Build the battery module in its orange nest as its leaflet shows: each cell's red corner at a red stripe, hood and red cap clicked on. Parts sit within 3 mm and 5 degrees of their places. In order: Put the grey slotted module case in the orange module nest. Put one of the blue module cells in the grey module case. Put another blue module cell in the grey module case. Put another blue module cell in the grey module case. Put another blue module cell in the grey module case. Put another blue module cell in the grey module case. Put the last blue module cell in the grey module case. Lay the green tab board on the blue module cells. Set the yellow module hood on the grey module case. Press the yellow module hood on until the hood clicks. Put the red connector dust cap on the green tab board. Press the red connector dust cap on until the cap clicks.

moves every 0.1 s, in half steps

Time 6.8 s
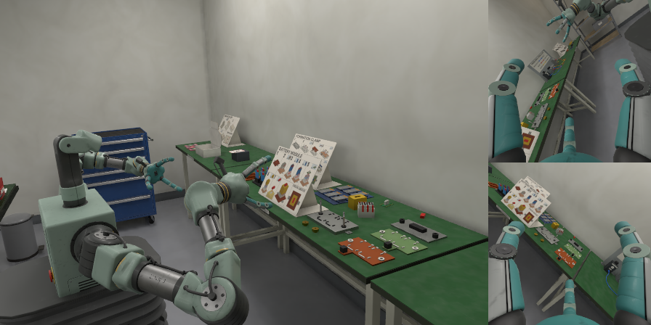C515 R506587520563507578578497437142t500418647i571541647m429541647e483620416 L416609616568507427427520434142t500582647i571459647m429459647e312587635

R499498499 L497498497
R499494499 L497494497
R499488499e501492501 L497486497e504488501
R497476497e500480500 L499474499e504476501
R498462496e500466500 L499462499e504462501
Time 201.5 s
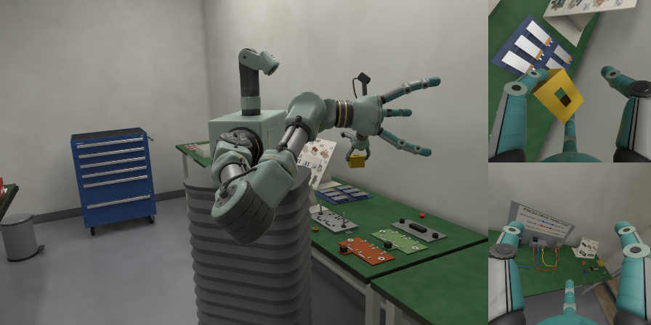C515 R594534450600507495495496400142t500418647i571541647m429541647e497567408 L638618719501576565502435576089t500562647i542477651m458477651e568560682

L498460512
L498480505500504500500
hold
hold
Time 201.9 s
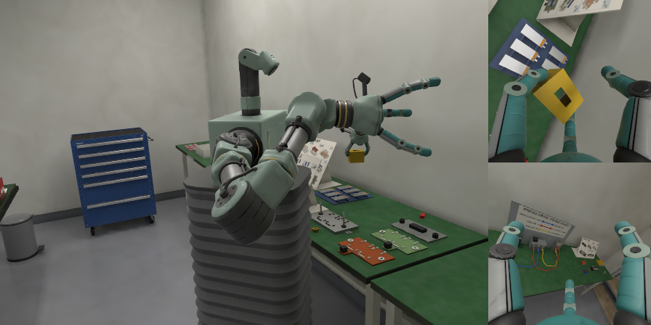C515 R594534450600507495495497400142t500418647i571541647m429541647e497567408 L639613720503576565504435576089t500562647i542477651m458477651e567557683

hold
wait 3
L495496498
hold
hold
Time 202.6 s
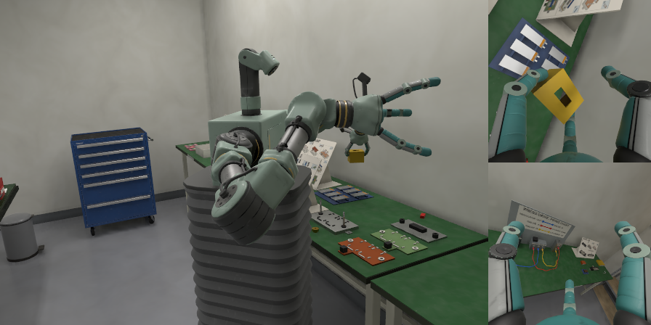C515 R594534450600507495495496400142t500418647i571541647m429541647e497567408 L638613720503576565504435576089t500562647i542477651m458477651e567557683

L497496497
hold
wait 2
B497505505
B492512512
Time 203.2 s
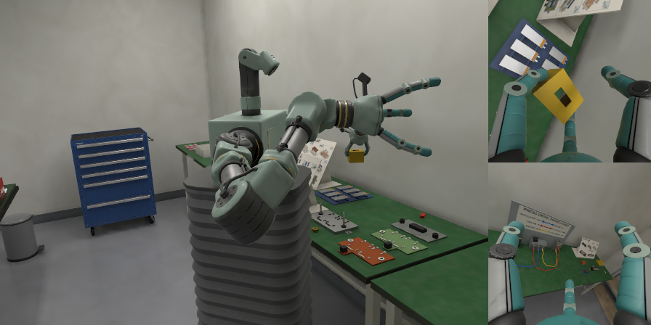C515 R595534450600507496496497400142t500418647i571541647m429541647e497567409 L638613721503576565504435575089t500562647i542477651m458477651e566557684

B486521521
B481530530
L495504515497500499500 B475538538
B470544544
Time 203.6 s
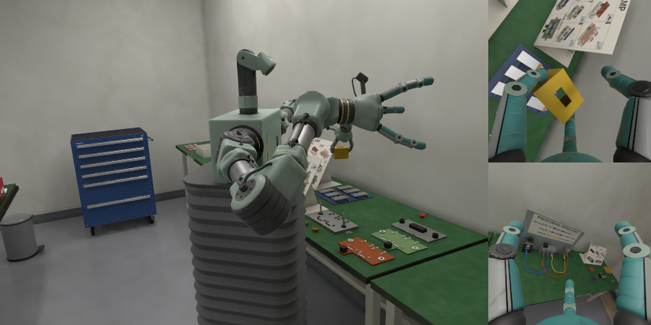C515 R600534472600507504504497400142t500418647i571541647m429541647e507567423 L620612745497575566498434575089t500562647i542477651m458477651e551556703

B466549550
B464553554
B462556557
B461557558
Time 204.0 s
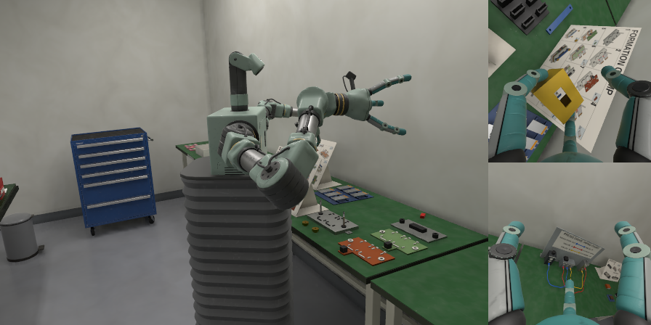C515 R604534516598507519520497402142t500418647i571541647m429541647e520567451 L582613789487576564486435575089t500562647i542477651m458477651e521556735

B461556558
B462554556
B464552553
B468548548
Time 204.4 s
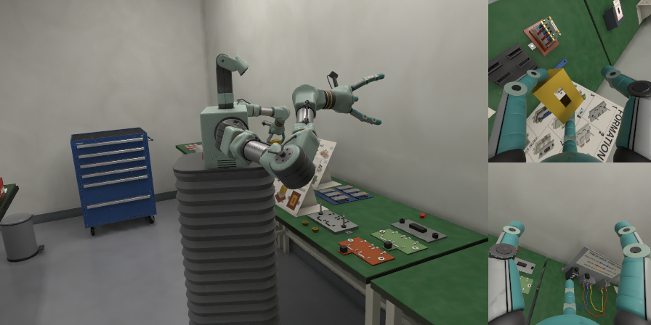C515 R602534562593507535536496407142t500418647i571541647m429541647e529567483 L534613827477576561474435571089t500562647i542477651m458477651e483556763

B472542542
B477534535
B482527528
B488519519
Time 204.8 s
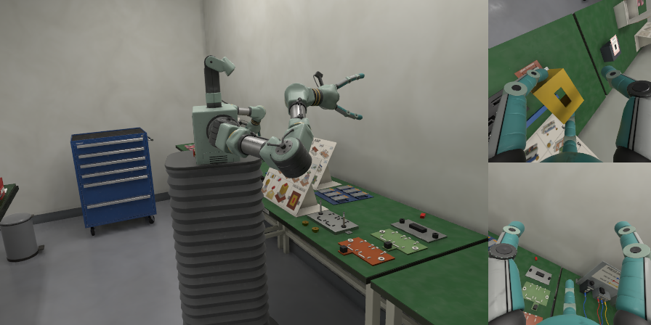C515 R595534591589507545545496411142t500418647i571541647m429541647e531567505 L500613847471576558466435568089t500562647i542477651m458477651e456557778

B494510510
hold
hold
hold
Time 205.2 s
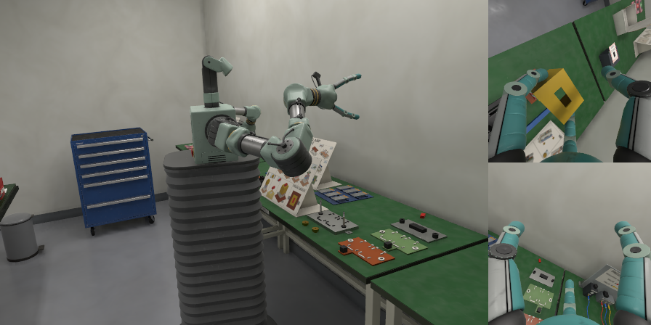C515 R595534594588507547547497412142t500418647i571541647m429541647e532568508 L495613849470576558465435567089t500562647i542477651m458477651e452557781

L494498499
hold
hold
hold
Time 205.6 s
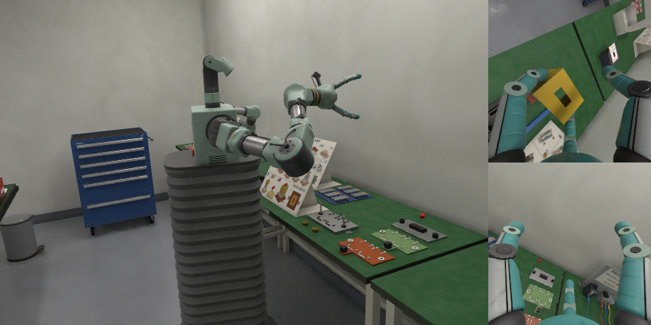C515 R595534595588507547547496412142t500418647i571541647m429541647e533567509 L494613850470576557465435567089t500562647i542477651m458477651e452557780

hold
hold
L507510495500502500500
L511526496500504500500
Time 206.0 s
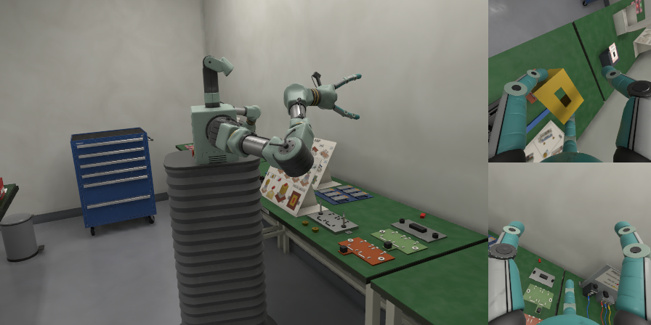C515 R595534595588507547547497412142t500418647i571541647m429541647e533567508 L494613849470576558465435567089t500562647i542477651m458477651e452557780

R496496499 L519552497500506500500
L523568498502508500500
L521578497
L514578498500506500500
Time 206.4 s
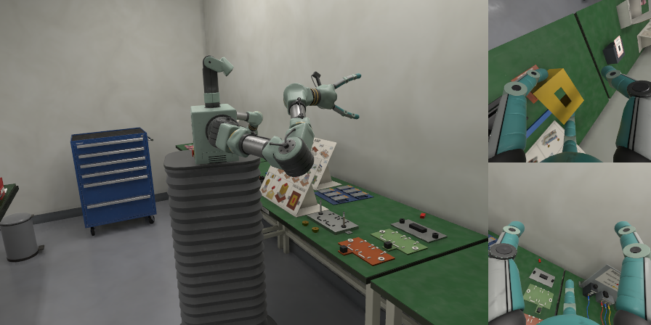C515 R595534595588507547547496412142t500418647i571541647m429541647e533567509 L498624849472576559468435568089t500562647i542477651m458477651e455563781

L509566497500506498500
R497498495 L504550499
L500528498
L500510498
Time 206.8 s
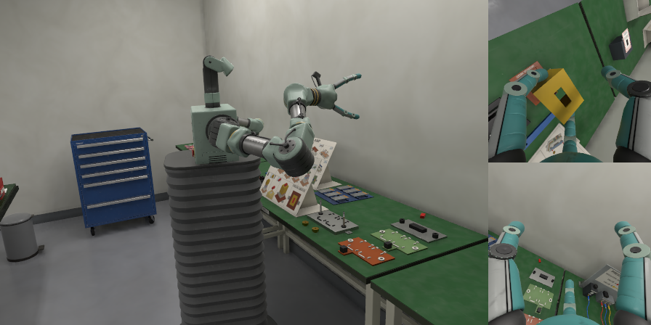C515 R595534595588507547547497412142t500418647i571541647m429541647e533567509 L500633849473576559469435569089t500562647i542477651m458477651e457567781

hold
hold
hold
hold
L498514498
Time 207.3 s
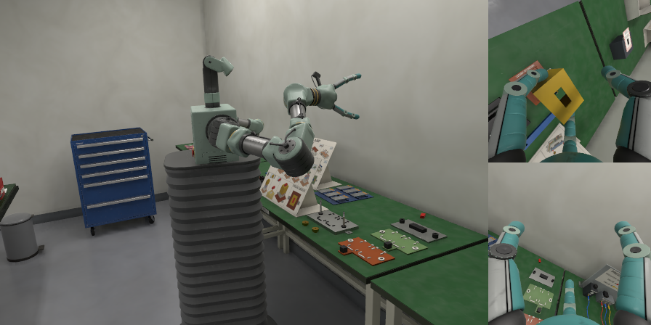C515 R595534595588507547547497412142t500418647i571541647m429541647e533567509 L500634849474576560469435569089t500562647i542477651m458477651e457568781

L498530500498500500500
L498550500
L498558500
L498558498
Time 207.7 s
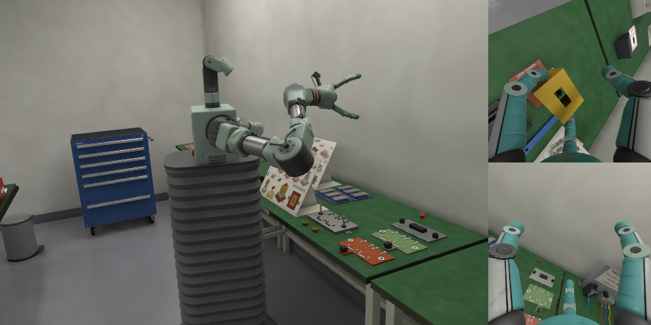C515 R595534595588507547547497412142t500418647i571541647m429541647e533567509 L500641850474577559469436570089t500562647i542477651m458477651e459572780

L498546498
L499528496
hold
hold
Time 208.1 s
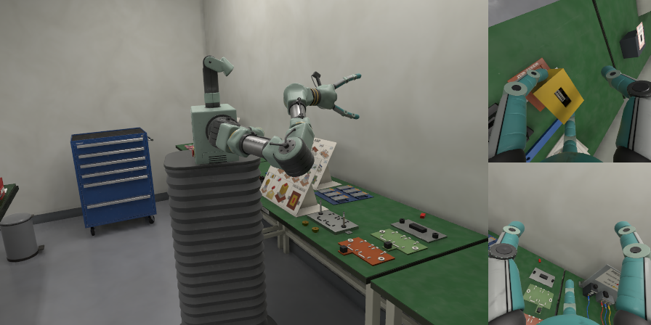C515 R595534595588507547547497412142t500418647i571541647m429541647e533567509 L500648850474577559469436570089t500562647i542477651m458477651e460576780

hold
hold
L496506497
L496516497498500500500
L496522497
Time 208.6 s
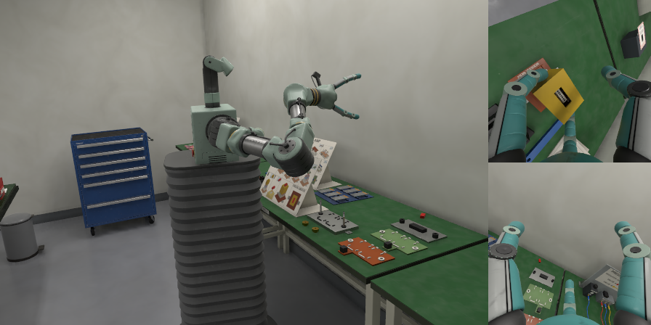C515 R595534595588507547547497412142t500418647i571541647m429541647e533567509 L500649850474577559469436570089t500562647i542477651m458477651e461577780

L496522497
L496514497
hold
L498500498
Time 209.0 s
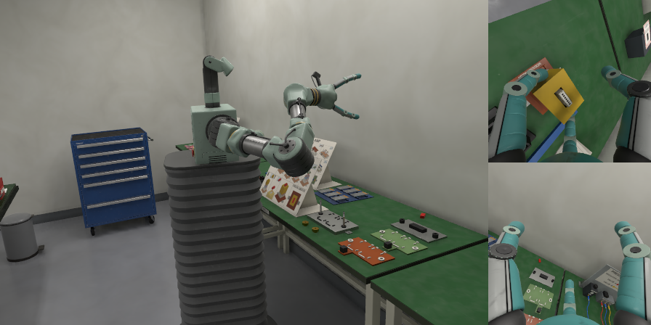C515 R595534595588507547547497412142t500418647i571541647m429541647e533567509 L500652850474577558469436571089t500562647i542477651m458477651e461578779

hold
hold
Li508495500m491495500
Li509495500
Li509495499m491495499
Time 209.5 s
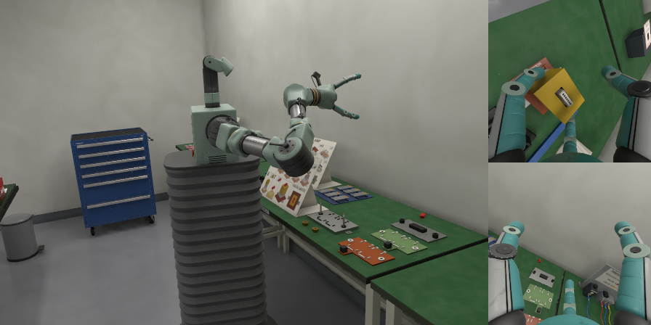C515 R595534595588507547547497412142t500418647i571541647m429541647e533567509 L500653850474577558469436571099t500562647i548474652m451473652e462579779

Li505497498m496497498
Li503497498m497497498
Li503497498m497497498
Li503497498m497497498
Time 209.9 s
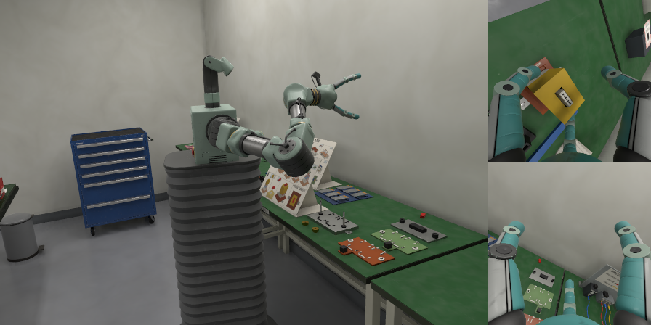C515 R595534595588507547547497412142t500418647i571541647m429541647e533567509 L500653850474577558469436571106t500562647i552470649m447470649e462579779

Li503498498m497498498
Lm498498498
Li501499499m499499499
Li500500499m501500499
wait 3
L498484498
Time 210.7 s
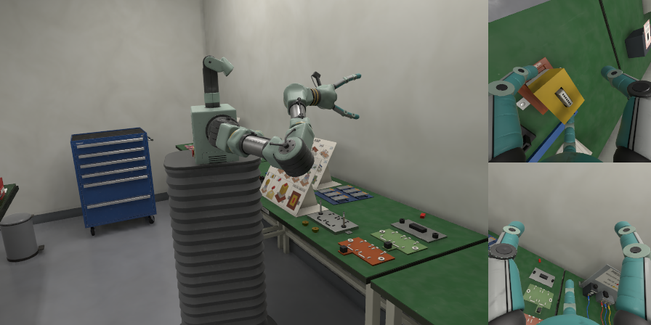C515 R595534595588507547547497412142t500418647i571541647m429541647e533567509 L500653850474577558469436571108t500562647i554469647m446469647e462579779

L498472498
L498456498
L498450498
L499456494502500502500
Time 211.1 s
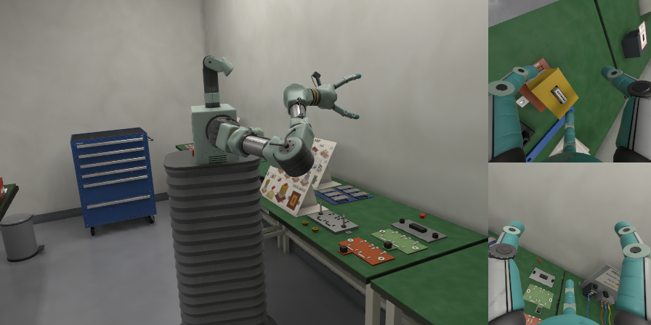C515 R595534595588507547547497412142t500418647i571541647m429541647e533567509 L500648850474577558469436570108t500562647i554469647m446469647e460575780

L502470488504500503500
hold
hold
hold
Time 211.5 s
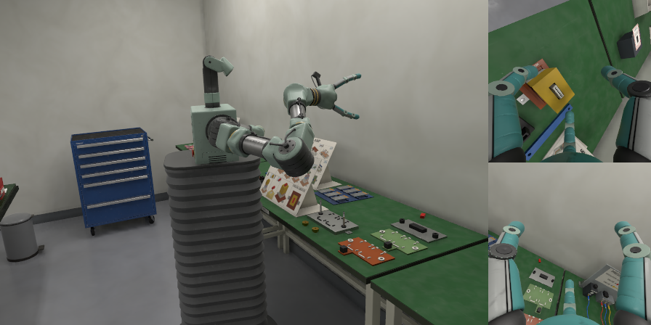C515 R595534595588507547547497412142t500418647i571541647m429541647e533567509 L500644849473576559470435570108t500562647i554469647m446469647e460574780

hold
Li493504500m507504500
Li491505501m509505501
Li491505500m509505500
Li491505500m509505500
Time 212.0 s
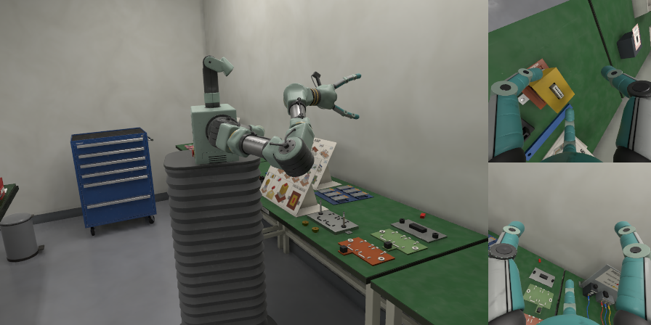C515 R595534595588507547547497412142t500418647i571541647m429541647e533567509 L501644848473576559470435570096t500562647i546473647m454473647e460574780

Li491505500m509505500
Li492505500m508505500
Li493504500m507504500
Li493504500m507504500
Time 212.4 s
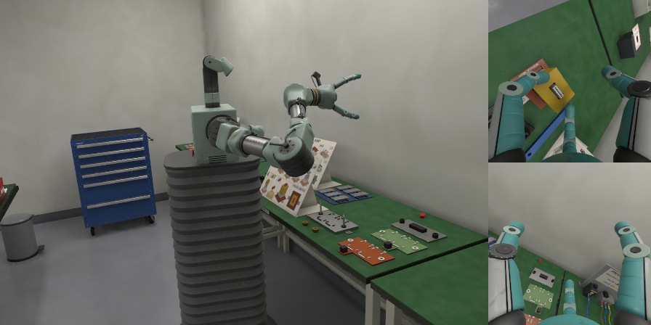C515 R595534595588507547547497412142t500418647i571541647m429541647e533567509 L501644848473576559470435570082t500562647i537479647m463479647e460574780

Li493504500m507504500
Li493504499m506504499
Li493504499m506504499
Lm505503499
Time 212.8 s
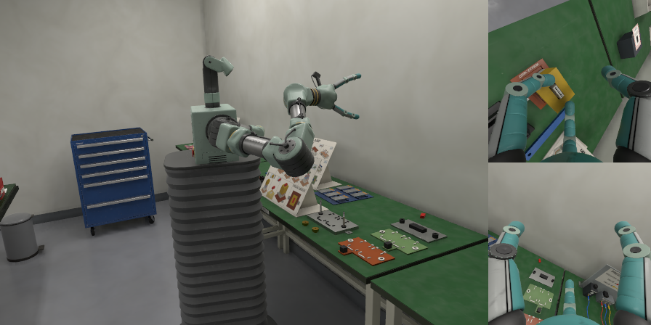C515 R595534595588507547547497412142t500418647i571541647m429541647e533567509 L501644848473576559470435570072t500562647i530483647m470483647e460574780

hold
Lm502501500
L498502498
L498512498
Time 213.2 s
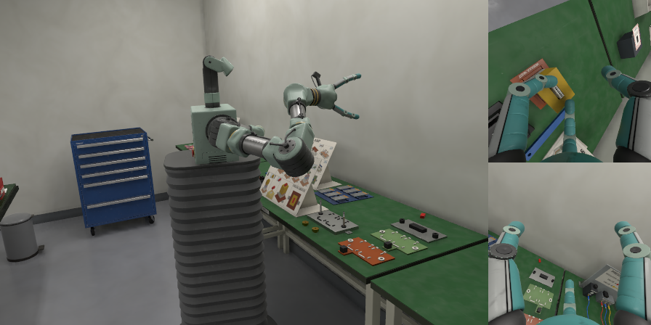C515 R595534595588507547547497412142t500418647i571541647m429541647e533567509 L501644848473576559470435570066t500562647i526485646m474485646e460574780

L499518496
L499518496
L499516496
L499516496
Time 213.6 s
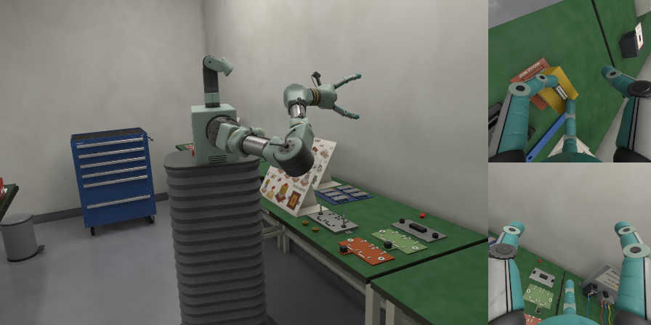C515 R595534595588507547547497412142t500418647i571541647m429541647e533567509 L501647848473576560470435569064t500562647i526487646m474487646e460576780

L499518496i500498501m500497501
L499522496i500495502m499494502
L499522496i499493502m500492502
Li500492502m499491502
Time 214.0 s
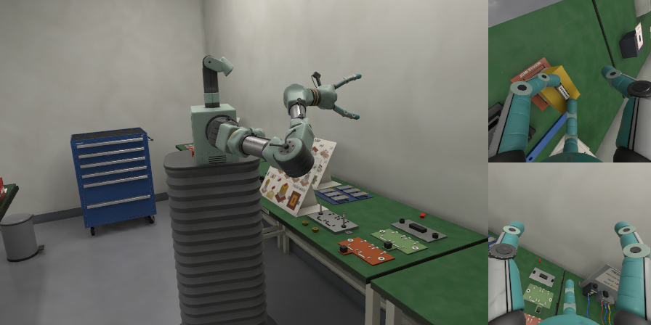C515 R595534594588507547547497412142t500418647i571541647m429541647e533567509 L501648848473575560469434569063t500562647i526490646m474490646e461577780

L498520498i502491502m497491502
Li504490502m496490502
L496510501
L496496501
L495482503
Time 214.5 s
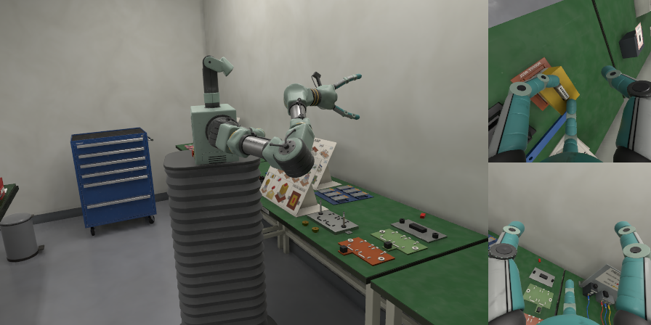C515 R595534594588507547547497412142t500418647i571541647m429541647e533567509 L501648848473575560470434569064t500562647i525487646m473487646e461577780

L496472501
L498470500i501498501m501497501
Li499502500m503501500
Lm503503499
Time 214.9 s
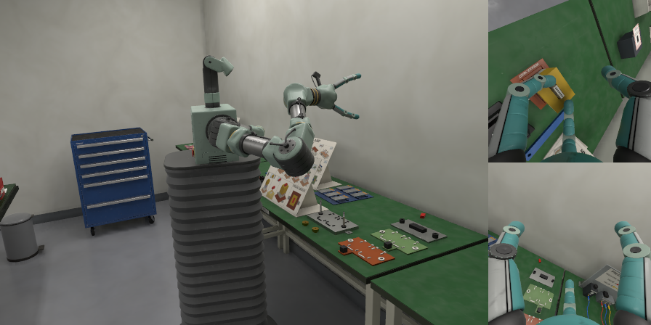C515 R595534595588507547547496412142t500418647i571541647m429541647e533567509 L501644848473576559470435570068t500562647i527483647m473483647e460574780

hold
Li499501499
Lm500501500
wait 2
Li508496501m493496501
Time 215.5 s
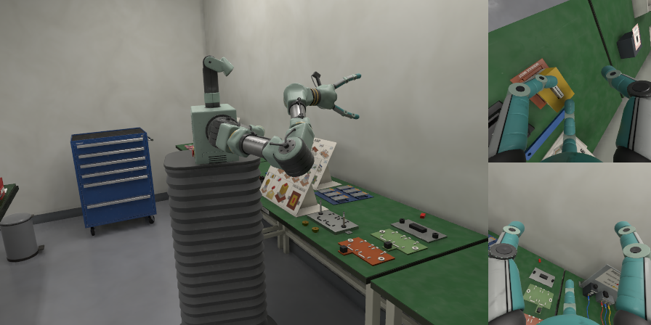C515 R595534595588507547547496412142t500418647i571541647m429541647e533567509 L501644848473576559470435570066t500562647i526485646m474485647e460574780

Li509495502m491495502
Li509495502
Li509495501m491495501
Li509495501m491495501
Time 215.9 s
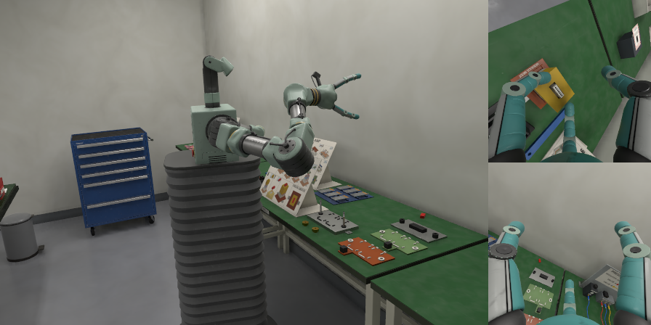C515 R595534595588507547547497412142t500418647i571541647m429541647e533567509 L501644848473576559470435570082t500562647i537478648m464479649e460574780

Li508495500m492496500
Li507496500m493496500
Li506496499m494497499
Li506497499m494497499
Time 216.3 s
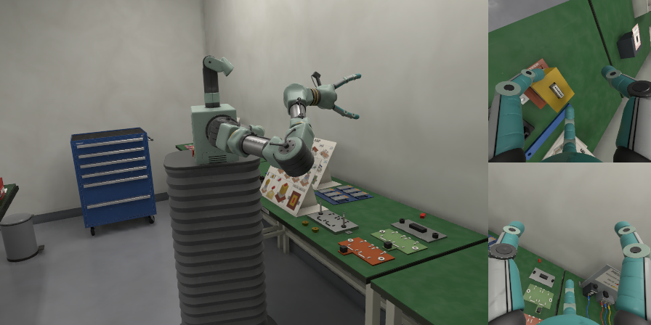C515 R595534595588507547547497412142t500418647i571541647m429541647e533567509 L501644848473576559470435570095t500562647i546473648m455474649e460574780

Li506497499m494497499
Li506497499m494496499
Li505497499m494496499
hold
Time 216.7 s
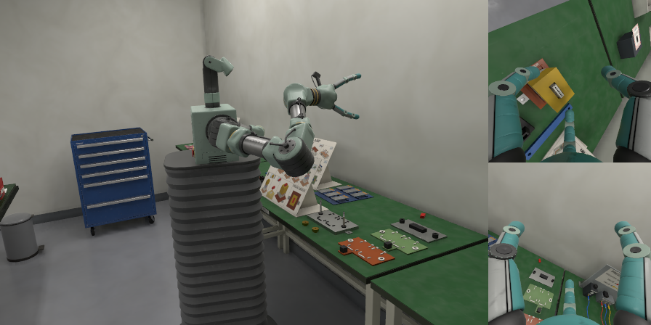C515 R595534595588507547547497412142t500418647i571541647m429541647e533567509 L501644848473576559470435570105t500562647i552470647m448470647e460574780

hold
L495504503
L492514509502502498500
L492526509
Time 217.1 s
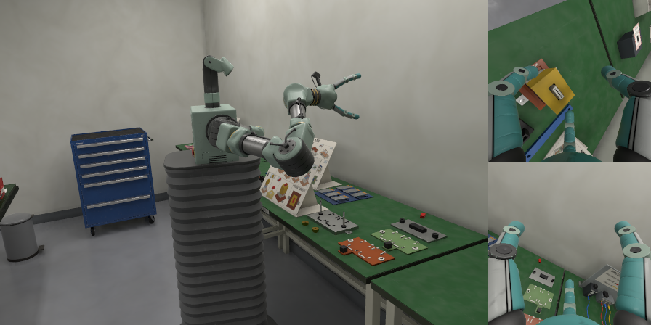C515 R595534595588507547547497412142t500418647i571541647m429541647e533567509 L500646849474576560470435569107t500562647i553469647m447469647e460574780

L495534505
L496536499
L498532498500500500500
L498520498
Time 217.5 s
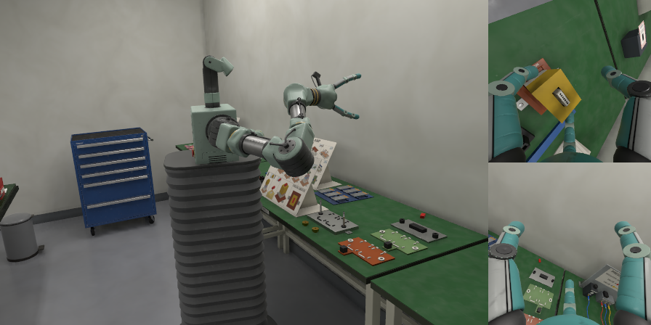C515 R595534595588507547547496412142t500418647i571541647m429541647e533567509 L500652850474576560470435569107t500562647i553469647m447469647e461578779

L498508498
hold
hold
hold
Li491505501m509505501
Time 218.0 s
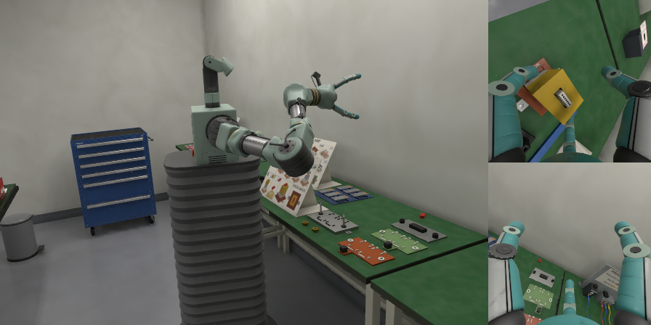C515 R595534595588507547547497412142t500418647i571541647m429541647e533567509 L500653850474576560470435569107t500562647i553469647m447469647e461579779

Li492504501m508505501
Li497502502m503502502
Li497502502m503502502
Li497502502m503502502
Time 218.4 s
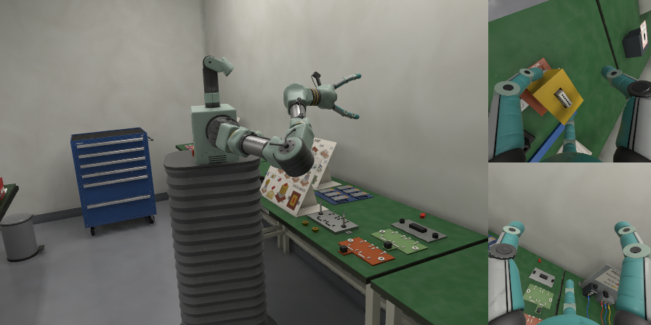C515 R595534595588507547547497412142t500418647i571541647m429541647e533567509 L500653850474576560470435569097t500562647i547473649m453473649e461579779

hold
Li496503501m505503501
Li495503501m505503501
Li495503501m505503501
Li495503501m505503501
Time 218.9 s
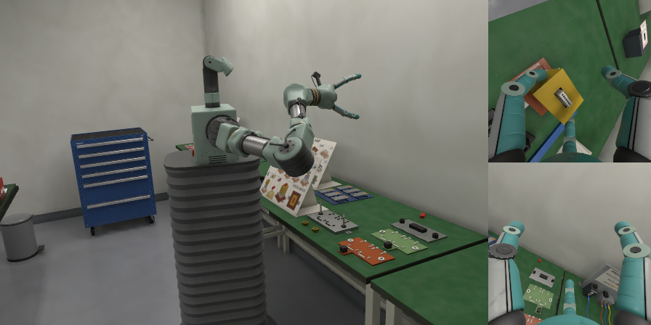C515 R595534595588507547547497412142t500418647i571541647m429541647e533567509 L500653850474576560470435569090t500562647i543476651m458476651e461579779

Li494503501m506503501
Li493502500
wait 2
L498492498
L499486496i494501500
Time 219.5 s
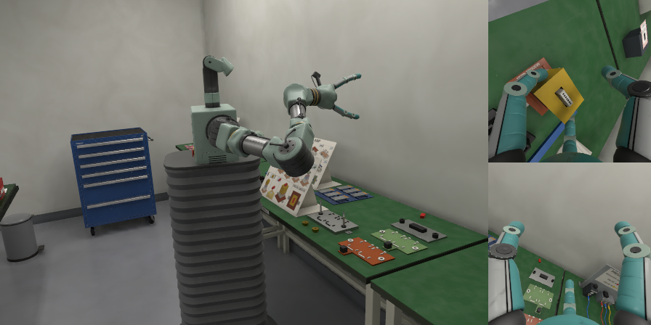C515 R595534595588507547547497412142t500418647i571541647m429541647e533567509 L500653850474576560470435569090t500562647i542477651m458476652e461579779

L499480496m506502499
L499478496i494502500m507503499
Li494503500
L499486496i494504500
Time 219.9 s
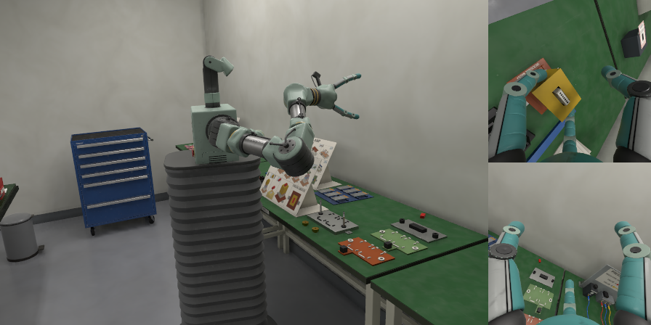C515 R595534595588507547547496412142t500418647i571541647m429541647e533567509 L500651850474576560470435569090t500562647i542475652m458476651e461577779

L498488498
L498490498
hold
hold
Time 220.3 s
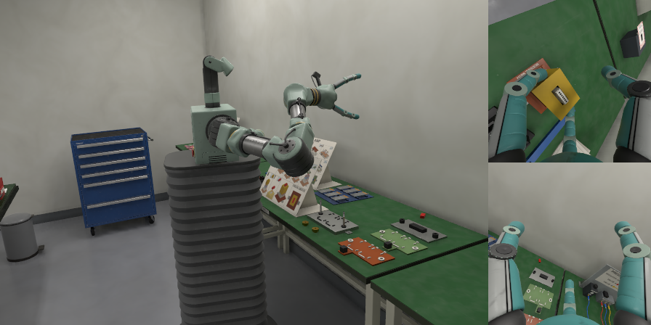C515 R595534595588507547547496412142t500418647i571541647m429541647e533567509 L500650850474576560470435569090t500562647i542476652m458476651e461577780

hold
Li511494500m489494500
Li518490498m482490498
Li520488497m480488497
L499500496i508495497m491495497
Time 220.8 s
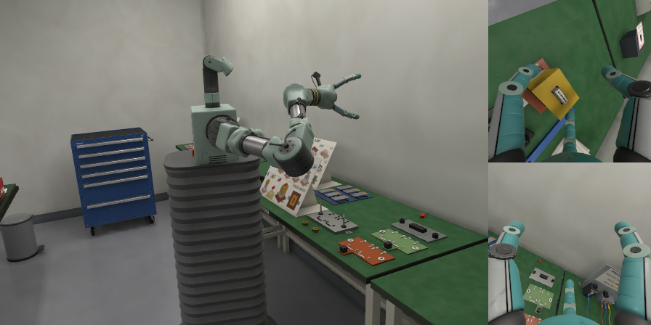C515 R595534595588507547547497412142t500418647i571541647m429541647e533567509 L500649850474575560470434569112t500562647i557468651m444468650e460577780

Li501499498m500500498
L498500498i499500498m502501498
Li498501498m503501498
Li497501498m504502498
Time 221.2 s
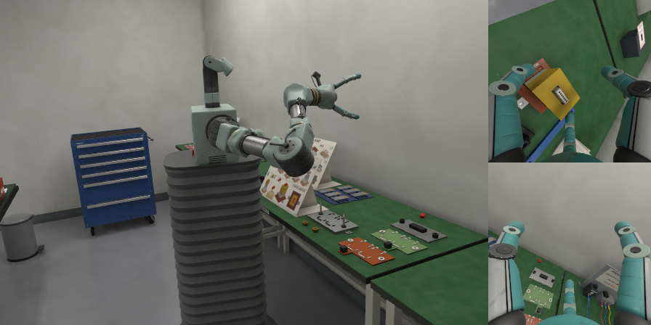C515 R595534595588507547547496412142t500418647i571541647m429541647e533567509 L500650850474576560470435569111t500562647i556468648m445468647e461577779

Li496502499
Li497502499
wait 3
L498480498
L498462498
